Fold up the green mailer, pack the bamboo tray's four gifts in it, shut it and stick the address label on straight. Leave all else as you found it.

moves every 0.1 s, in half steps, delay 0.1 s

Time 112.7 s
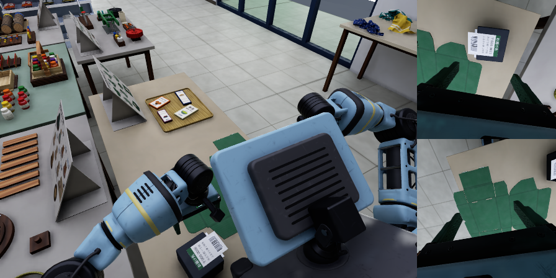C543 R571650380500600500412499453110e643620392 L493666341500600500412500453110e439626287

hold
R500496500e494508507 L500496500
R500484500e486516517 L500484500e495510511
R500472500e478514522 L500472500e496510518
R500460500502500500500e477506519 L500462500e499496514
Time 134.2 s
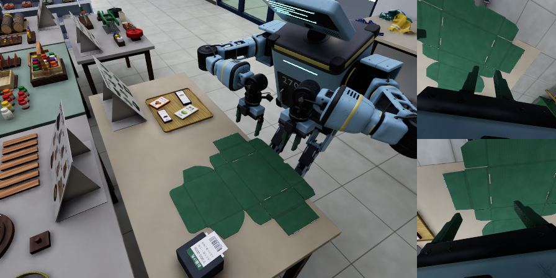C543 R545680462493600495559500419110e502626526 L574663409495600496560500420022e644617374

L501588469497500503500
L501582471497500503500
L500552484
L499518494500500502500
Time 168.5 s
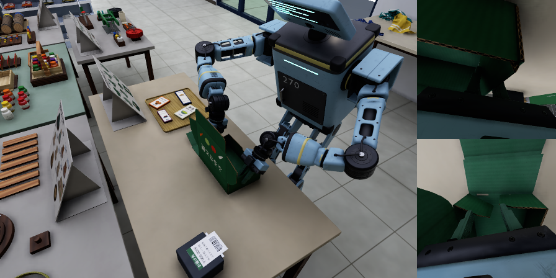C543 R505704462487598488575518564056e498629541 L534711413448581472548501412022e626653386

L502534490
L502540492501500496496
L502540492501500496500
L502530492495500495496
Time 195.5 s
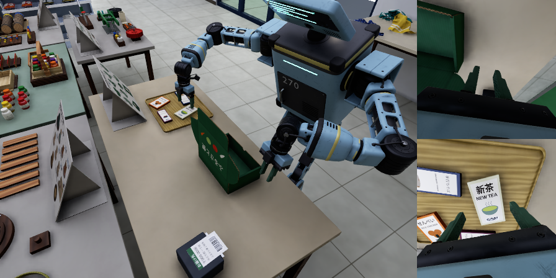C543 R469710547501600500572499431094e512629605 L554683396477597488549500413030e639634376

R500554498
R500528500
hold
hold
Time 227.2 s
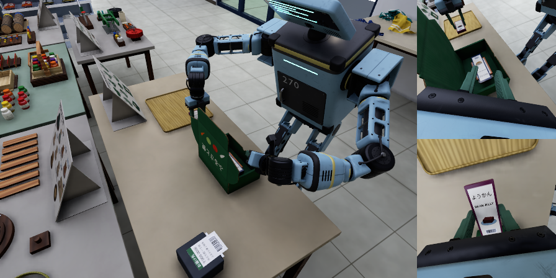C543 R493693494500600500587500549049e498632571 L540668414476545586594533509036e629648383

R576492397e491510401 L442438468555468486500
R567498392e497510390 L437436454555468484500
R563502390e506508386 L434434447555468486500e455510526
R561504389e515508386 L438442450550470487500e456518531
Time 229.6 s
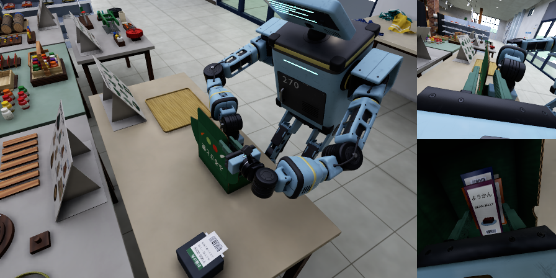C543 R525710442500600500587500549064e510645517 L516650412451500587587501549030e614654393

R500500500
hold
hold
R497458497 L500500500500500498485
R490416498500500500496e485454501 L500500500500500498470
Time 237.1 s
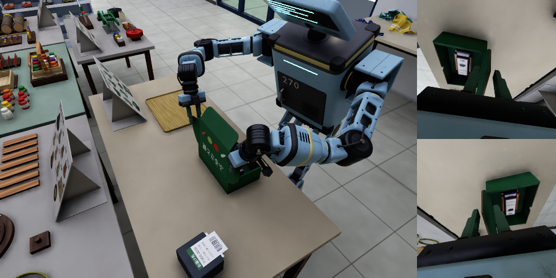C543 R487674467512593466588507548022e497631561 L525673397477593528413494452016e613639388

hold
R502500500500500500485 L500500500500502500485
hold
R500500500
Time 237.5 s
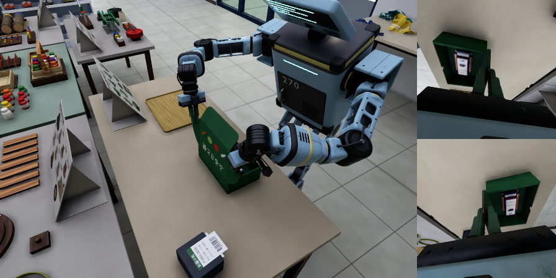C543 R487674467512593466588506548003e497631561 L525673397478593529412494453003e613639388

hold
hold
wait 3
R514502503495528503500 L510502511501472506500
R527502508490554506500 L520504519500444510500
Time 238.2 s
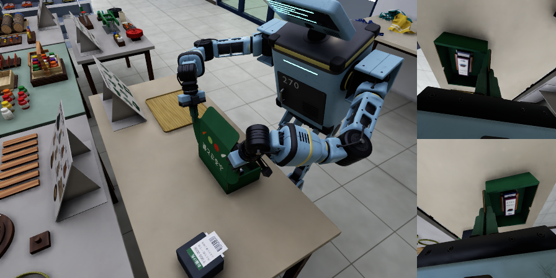C543 R487674467511593466589506545002e497631563 L525673398477593528414493450002e615640386

R537504509488564505500 L527504525501436513500
R535504506486564505500 L527504525504436511500
R534504502487564503500 L520506527504436511500
R533506498485564503500 L515508530505436514500
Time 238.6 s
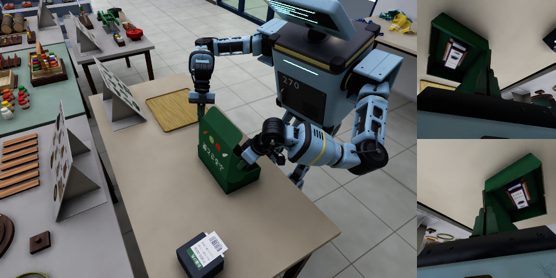C543 R494675469488590458599513498002e498633569 L531674402458590513448487416002e629646382

R534506496485564503500e500512484 L515508532505436514500
R534506494485564501500e497514469 L515508532507436512500
R531508489484562500500e498522454 L509510533509438512500
R528510486482562500500e501530443 L505512532509438514500
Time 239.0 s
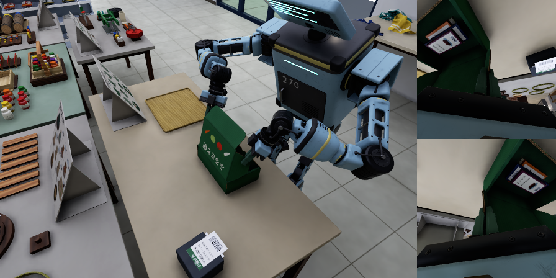C543 R501676468465585460586511450002e498637564 L534675408447585493496489401002e631652383

R527506482479564501500e504532433 L502508533510438517500
R529508480479562501500e510534424 L499510537510438517500
R531508474477562503500e515538417 L495510540509438521500
R530506468477554503500e520536416 L488510540508440520500
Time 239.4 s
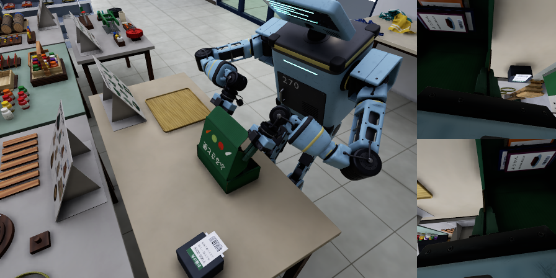C543 R506678465446579469551502414003e500644548 L534677415444579474543500410003e625660390

R522504476485532503500 L488506532505466514500
hold
hold
L497500514500506500500
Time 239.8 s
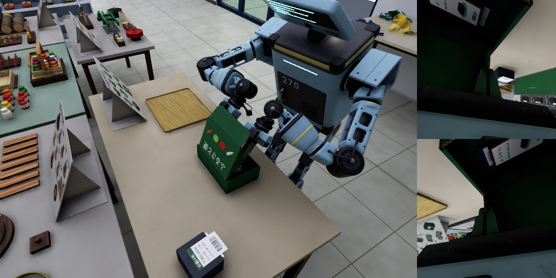C543 R509679463439576477530495405003e502648541 L533678418447576462564506423003e621663394

hold
L495502513
R508500492498492501500 L497504514500506502500
R513512497490492516500 L502516519490506516500
R519526505482490533500 L509528525480506530500
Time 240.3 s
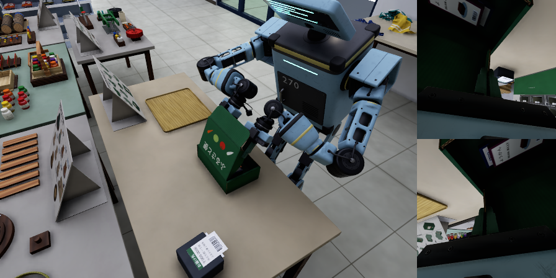C543 R509679463437574475530494405003e502649542 L534678418445574461564507424003e622665394

R525530508481488537500 L517534525477508536500e552532498
R527530508483488535500 L519534523478512532500
R525528508488488532500e508520500 L519534517478514526500
R521528507493486529500e506514499 L518534512478514522500
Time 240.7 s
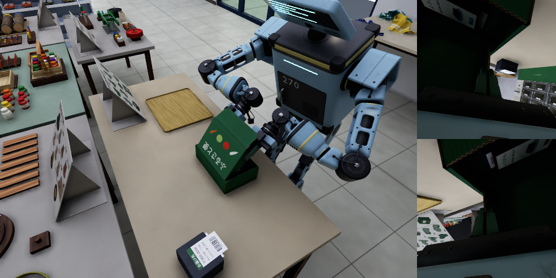C543 R512687466421550464536491407003e504655544 L538685420428551452560509421003e634672394

R515524506495486528500e506514499 L514530510479514520500
R513524507496488526500e506514499 L512528509479512518500
R511522507496488524500 L511526507480510516500
R509518504497490522500 L509524506480510514500
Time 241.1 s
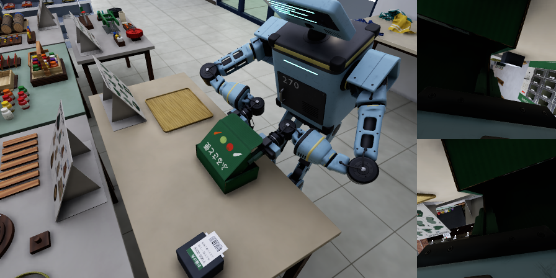C543 R514692469415531457544495410002e505658544 L541691421419532451553506415002e642675394

R508512502499494512500 L507516506488506507500
L503508505
hold
hold
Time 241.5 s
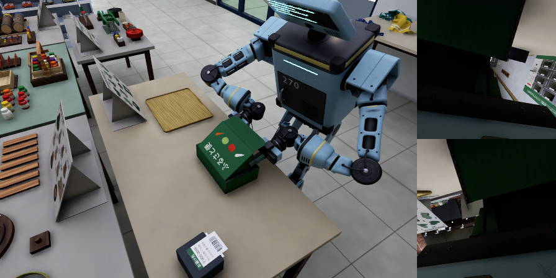C543 R515694470414524454546497411002e506659544 L542693421416524452551503414002e645675394

R501498496502496500520
R497498497
hold
R501500502500500500500
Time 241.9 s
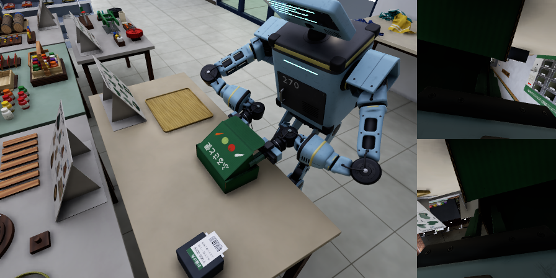C543 R514694470415524453548498412022e506659545 L542693421416524452550503414002e644676394

R522492513e508520508
R539484526e518538521
R527484541502500499500e516536547
R499490555503498497500e510522578
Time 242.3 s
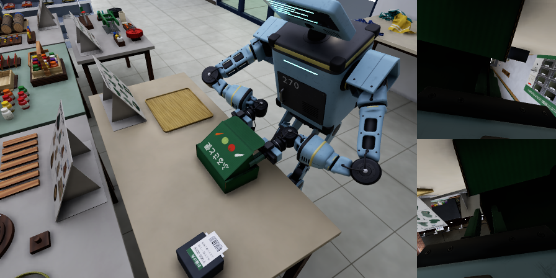C543 R520692475415525454548498412022e508665550 L542693421416524452550503414002e644676394

R464500565505498497500e502502613
R439504566510496494508
R436492544528486488500
R444478520545476482512
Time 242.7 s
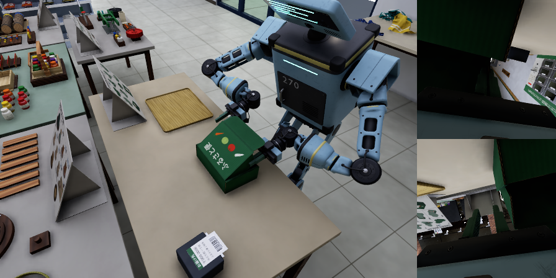C543 R509691488419536453552505415030e506658573 L542693421416524452550502414002e644676394

R459470499552470479500e481420547
R472466487552470479510e488446524
R476462482552470479500e489462502
R476462482554468480510e488472483
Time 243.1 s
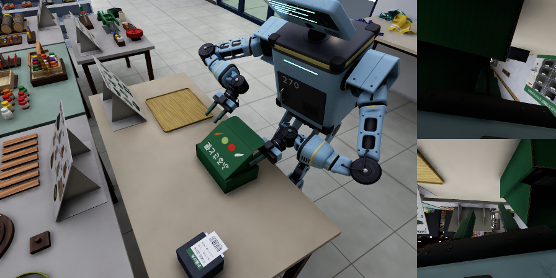C543 R501683486437565457572526435050e503644580 L542693421416524452550502414002e644675394

R484464482555464478500e484472465
R492464482555462476513e477460449
R507466477551458475500
R527470472547452474514
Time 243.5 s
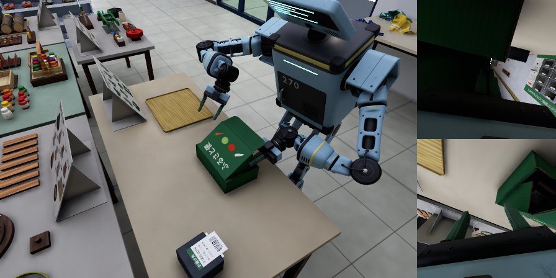C543 R500675481461588473591531471073e498636570 L542693421416524452550502414002e644676394

R547474468543446473500
R560478465538444470513
R567486458535444467500
R569492453533446467507
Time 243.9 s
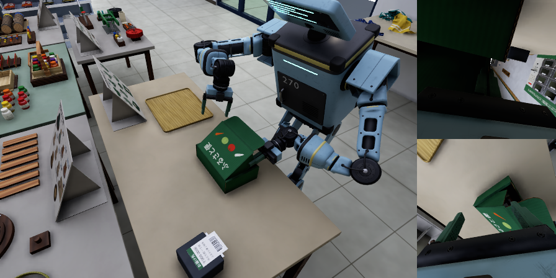C543 R512670473490599491598511519099e497632551 L542693421416524452550502414002e644676394

R563508441529454466500e514494396
R554526429523466462500e520492398
R544536428517476465500e526504406
R538540437513484472490e530520419
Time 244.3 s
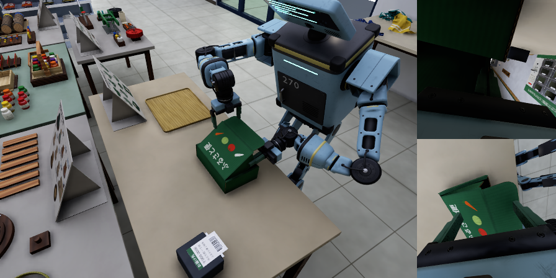C543 R525674459518598510587480545106e501631529 L542693421416524452550502414002e644676394

R529536457509492481500e526522444
R520532478505498489500
R511520490
R503510497
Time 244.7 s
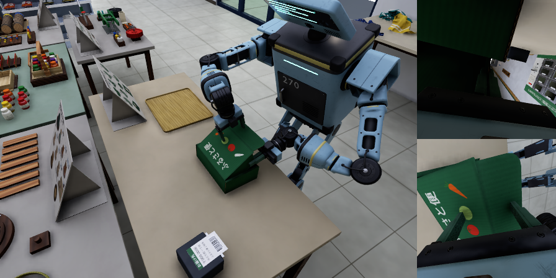C543 R529680453527595516583469547096e505635521 L542694421416523452550502413002e645676394

hold
hold
R500504500500502500500
hold
hold
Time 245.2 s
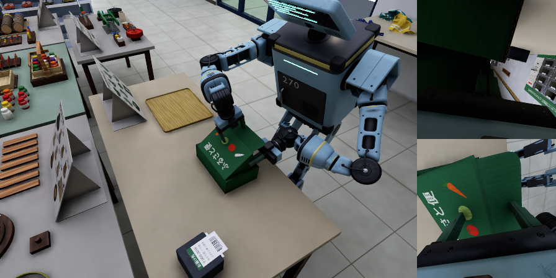C543 R530680453528595516582468547096e505635521 L542694421416523452550502413002e645676394

L498500501500500498520
L495500503
hold
L500496502
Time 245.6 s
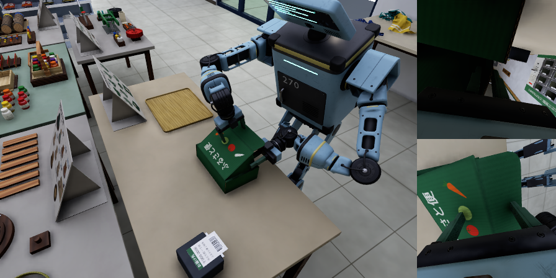C543 R530680453528595516582468547096e505635521 L542694422415523452550502413022e644676395

L520490513
L542482520e515500495
L550482504501500496500e530488485
L547492474501500494500e545476474
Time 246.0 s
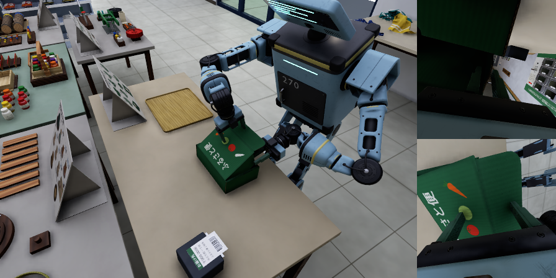C543 R530681453528595516583468546096e505635521 L549691424416524452550502413022e648675393

L539502437502500492500e560458463
L525510413505502489505e562444457
L495510408509502480500e531438458
L468508416516500469509e492440465
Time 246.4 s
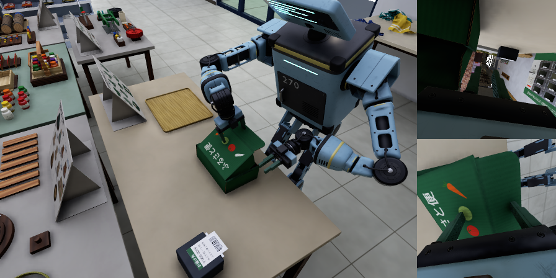C543 R530681452527595515583469546096e505636521 L553692407418534454549500413027e659664385

L444504431522500460500e457444471
L435500446522500458507e433448480
L429500452525500457500e417448486
L425498451528500453509
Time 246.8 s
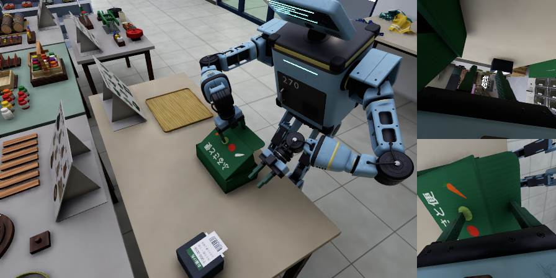C543 R530681453527595515583469546096e505635521 L540692394433564462549499413040e646653380

L426498456528500453500
L431498463525500457500
L431504486524500460517
L429510522520500466500
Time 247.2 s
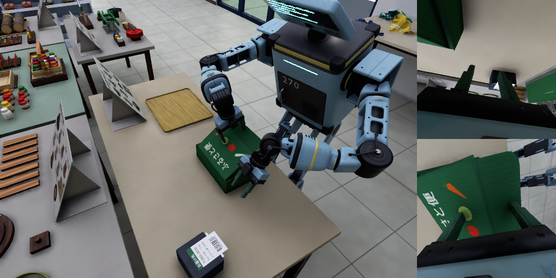C543 R530681453527595515583469546096e505635521 L524692386458588476549500413063e623644384

L431518556515500471520
L437524574511500478500
L444524579508498483519e415496570
L446524582508498485500e420494578
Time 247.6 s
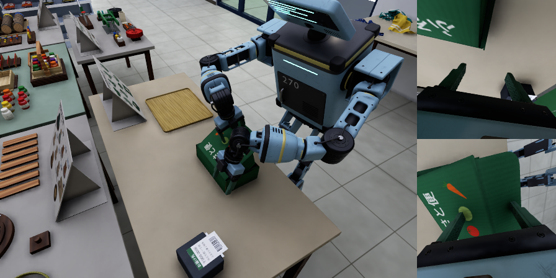C543 R530681453527595515583469546096e505636521 L509696401475596486549500413097e600643399

L452524579507500487508e429498582
L465528572507500487500e442500579
L475530564507500489500e454502573
L482530557504500491500e466504566
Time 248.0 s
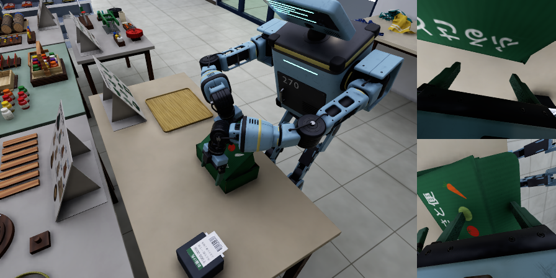C543 R530681453527595515583469546096e505635521 L501703417485598491549500413105e587643416

L490522543503500495500
L497512520
hold
L500500500500500500500
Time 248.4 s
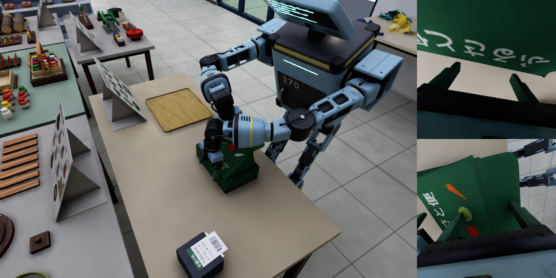C543 R530681453527595515583469546096e505635521 L500705423487599493549500413105e584643422

hold
hold
R498506501493498513495 L505500503503500497500
R497512503486498523490 L513500507504500493500
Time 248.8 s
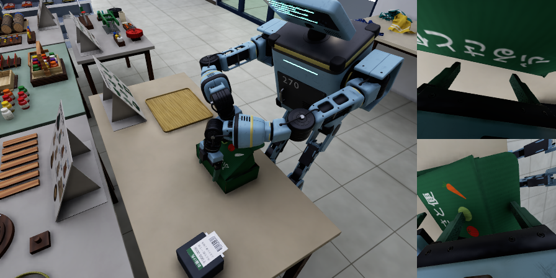C543 R529681453524596514584473547093e505635522 L500705423488599494549500413105e584643422

R498514501485500527500 L514500510504500491500
R496514499485500529493 L514500511504500491500
R493512496483500529500
R491510496483500529491
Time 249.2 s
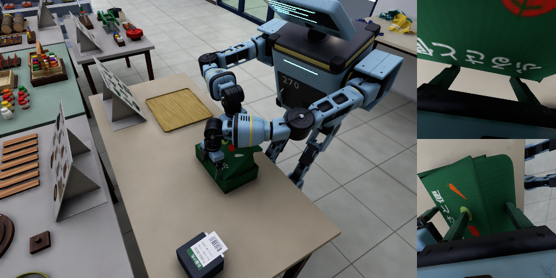C543 R529684453503600502587496549080e503635525 L503705425494600496549500413105e583643423

R489510495483500527500
R487510493485500527491e497490505
R487510493485500529500
R487510493484500531490
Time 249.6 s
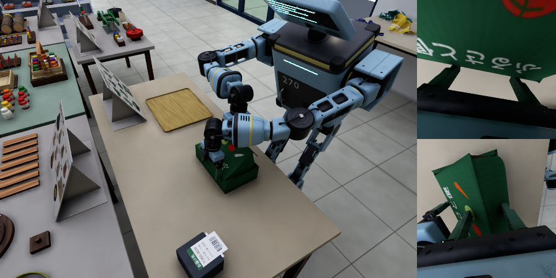C543 R527686452483598490585520549064e502633527 L503705425494600496550499413105e583643424

R489512495485502529491
R491512496485502527500
R494516499486500523500
R500520502489500520500
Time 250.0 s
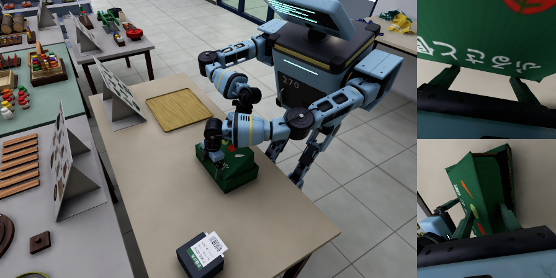C543 R526688451464591480579541545055e503634527 L503705425494600496550500413105e583643424

R503522503492500517500
R503522503492500517500
R503522503492500515500
R505522503496500509496
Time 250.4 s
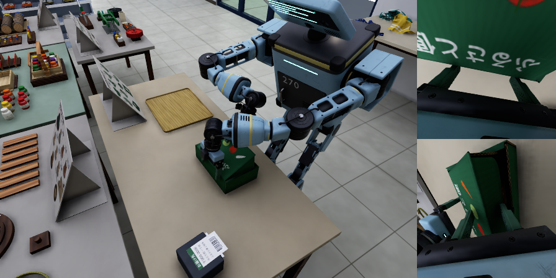C543 R527692452455585474574552542055e503637526 L503705425494600496550500413105e583643424

R505526503506502491500
R507528504514502475500e499504506
R503520503511500480500
R498510500506500491500
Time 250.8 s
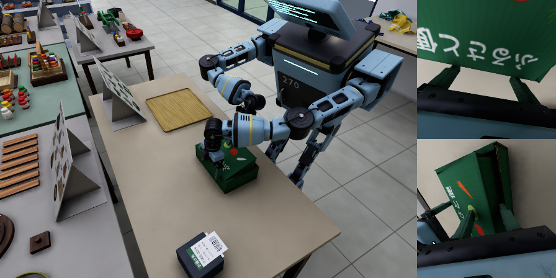C543 R529697453463591479579542545053e504638527 L503705425494600496550500413105e583643424

hold
hold
hold
hold
L499482459495502511500
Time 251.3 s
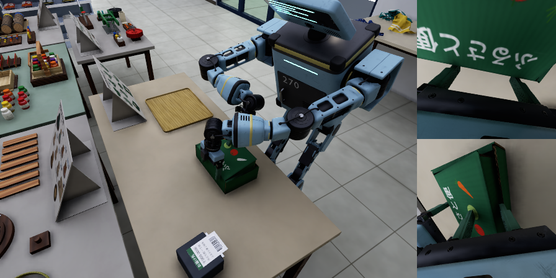C543 R529697453464591480579541545052e504638526 L503705425493600496550500413105e583643424

R496504499501500496513 L503462417489502522485
R505504503513502480500 L525454401489500520500
R515502508521502464511 L547460416495500511470
R518508510522500460500 L560462422497500505500e570488414
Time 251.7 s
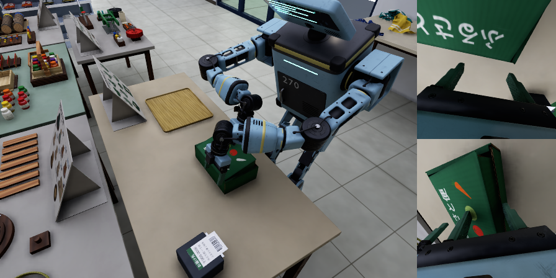C543 R530697453477596487584526547074e503639527 L508697406481598489549500413076e595642404

R516516510518500465505 L563464425497500503482e572484422
R517524508515500473500 L566464423497502503500e571486433
R513528507513500478500 L562466420493506503488e571486443
R509520506 L549476415475518502500e560484455
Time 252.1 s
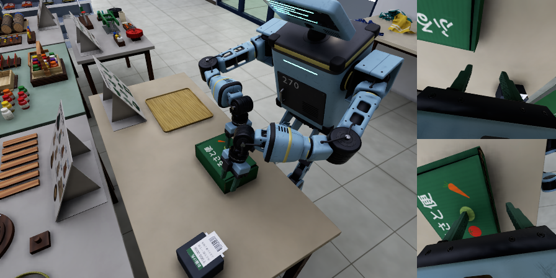C543 R533701455498600499587503549079e504642527 L522689390477596486547498412048e611639389

R503502505503500495500 L531484413454532503496e549484466
R492462508 L510490422443540505500e539486476
R479426509500500500507 L498496432441542505497
R457420506 L491502440440544502500
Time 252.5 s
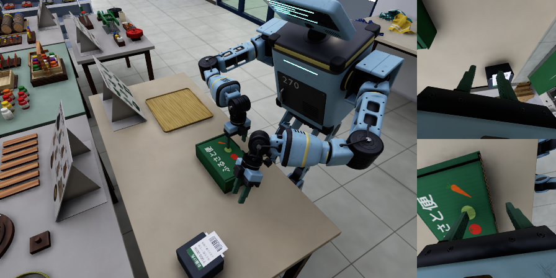C543 R532694457500600500587500549083e503638529 L525687372466584458523464410041e620636383

R434432499500500500510 L489498444439544504497
R421444494 L486500445441542505500
R415448492500500500507 L486504447441542505497
R414450492 L483510451441544505500
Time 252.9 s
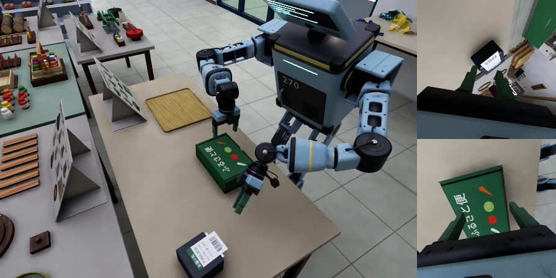C543 R515680456500600500587500549100e500631532 L523687360447559439498427432035e626638381

R419454493e497466497 L482520457441544505500
R451472497 L480532462445540506500
R484492498 L478544472450536505500e501540513
L477552482458530504500
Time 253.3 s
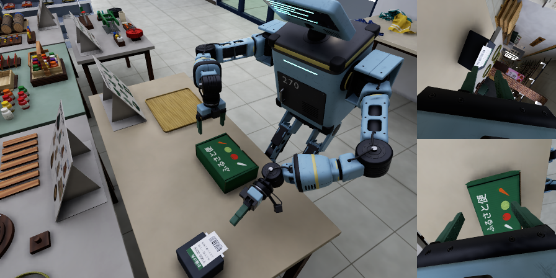C543 R504674455500600500587500549100e500626532 L518693352427531439484406471035e629645381

L478552491467524502497
L489538495481514502500
hold
hold
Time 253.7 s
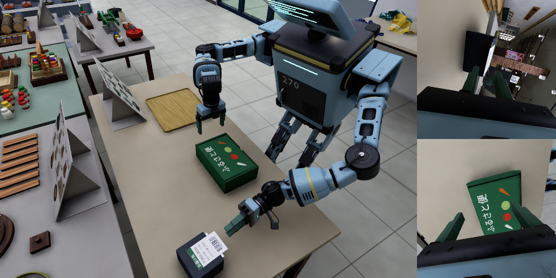C543 R504674455500600500587500549100e500626532 L515700350420520444483402489032e627652385

hold
R500500500
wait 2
L487502493
L477504484500500500497
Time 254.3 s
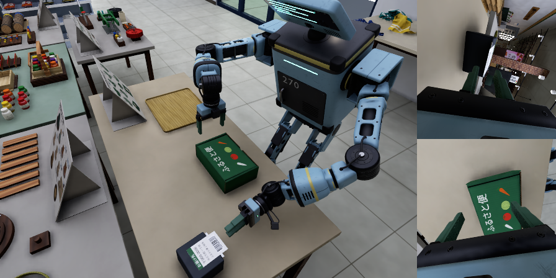C543 R505674455500600500587500549100e500626532 L515700350420520444483402488032e626652385

L472504481
L474504481
L474504481
L476504482
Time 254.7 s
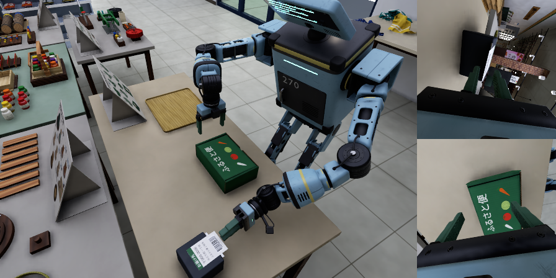C543 R504674455500600500587500549100e500626532 L509701346420520444483402488029e620654389

L486502490
L497500497
hold
L500498498500500500471
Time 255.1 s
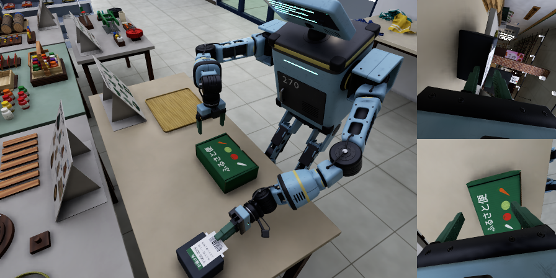C543 R505674455500600500587500549100e500626532 L506702344420520444483402488029e617655391

hold
L500500500
hold
hold
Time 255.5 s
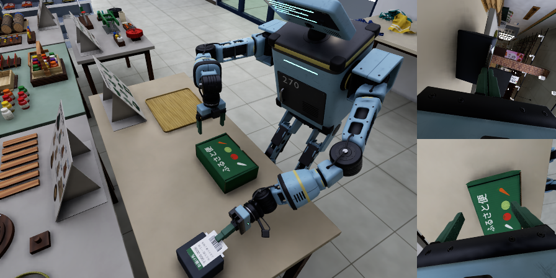C543 R504674455500600500587500549100e500626532 L506701344420520444484402488000e617655391

hold
L502488500
L503474503
L505462503e511468478
